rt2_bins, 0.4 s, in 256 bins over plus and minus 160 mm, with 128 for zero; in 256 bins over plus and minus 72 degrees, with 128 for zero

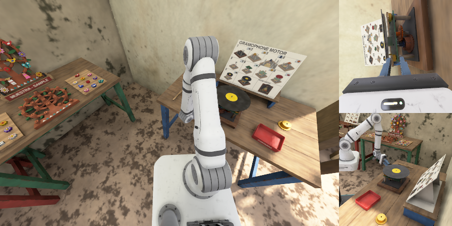R 484 -156 128, 48 -85 -22, -17 15 -97, 24. Base. Camera -3 147 740, 58 -2 -81, -4 -100 0

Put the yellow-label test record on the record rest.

0 111 132 137 116 114 126 199 128 128 128
